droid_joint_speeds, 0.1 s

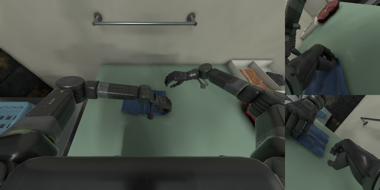R joints 65 49 -80 71 144 -59 -93, 504 -190 52, 4 43 -90, 7 90 43, 24, tips 15 28 124, 21 66 125, 4 67 125, -13 67 122, -28 69 109. L joints 70 15 -99 103 61 -38 7, 325 -135 17, 0 -11 -99, -6 99 -11, 0, tips 17 -47 120, 22 -59 125, 4 -55 123, -12 -55 122, -27 -56 109. Torso joints 296. Base. Head 0 54. Camera 83 -2 574, 55 0 -84, 0 -100 0

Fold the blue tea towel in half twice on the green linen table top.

[0.00, 0.00, 0.00, 0.00, 0.00, 0.00, 0.00, 0.75, 0.000, 0.000, 0.000, 0.000, 0.000, 0.000, 0.000, 0.000, 0.000, 0.000, 0.000, 0.000, 0.000, 0.000, 0.000, 0.08, -0.02, 0.06, 0.05, 0.08, -0.08, 0.03, 1.00, 0.000, 0.000, 0.000, 0.000, 0.000, 0.000, 0.000, 0.000, 0.000, 0.000, 0.000, 0.000, 0.001, 0.016, 0.000, 0.000, 0.000, 0.000, 0.00, 0.00, 0.00]
